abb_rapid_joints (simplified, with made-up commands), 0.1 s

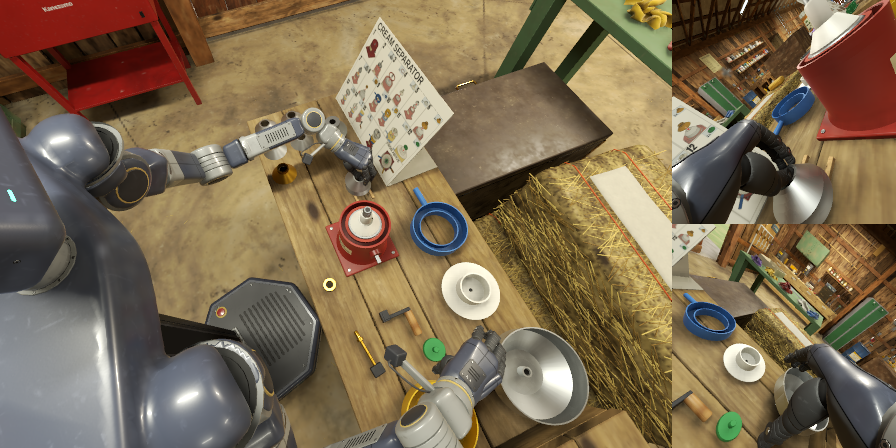R joints 97 41 -60 118 55 -79 -7, 423 -400 216, 25 0 -97, 97 0 25, 96, tips 15 -12 123, 21 106 124, 4 106 125, -13 107 122, -28 104 102. L joints 31 42 -48 60 83 -61 -70, 596 88 52, 16 -34 -93, -39 84 -37, 0, tips 15 -39 124, 24 -53 125, 6 -53 125, -10 -42 58, -21 -41 52. Torso joints 536. Base. Camera 229 -263 864, 23 32 -92, 80 -60 -1
T_ROB_R: MoveAbsJ [97.1,40.6,-59.5,118.4,55.0,-79.3,-7.3], v10, fine, tool0;
T_ROB_R: g_MoveTo 96.0;
T_ROB_R: Set_thumb [15.0,-12.0,123.1];
T_ROB_R: Set_index [21.1,105.6,124.2];
T_ROB_R: Set_middle [4.0,106.3,125.3];
T_ROB_R: Set_ring [-12.5,106.7,121.6];
T_ROB_R: Set_little [-28.1,104.4,102.2];
T_ROB_L: MoveAbsJ [30.6,41.7,-48.1,59.7,83.4,-61.0,-70.2], v10, fine, tool0;
T_ROB_L: g_MoveTo 0.0;
T_ROB_L: Set_thumb [14.8,-38.6,123.9];
T_ROB_L: Set_index [23.6,-52.8,124.7];
T_ROB_L: Set_middle [6.2,-53.5,125.0];
T_ROB_L: Set_ring [-9.7,-42.1,57.8];
T_ROB_L: Set_little [-21.4,-41.4,52.2];
Set_torso [536.2];
Set_base [0.0,0.0,0.0];

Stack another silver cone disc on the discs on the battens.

T_ROB_L: MoveAbsJ [30.5,41.5,-48.0,59.5,83.5,-60.9,-70.5], v20, fine, tool0;
T_ROB_L: Set_thumb [15.2,-45.3,121.9];
T_ROB_L: Set_index [22.7,-49.2,123.2];
T_ROB_L: Set_middle [6.0,-51.1,124.0];
T_ROB_L: Set_ring [-9.8,-42.5,58.3];
T_ROB_L: Set_little [-21.1,-41.5,52.1];
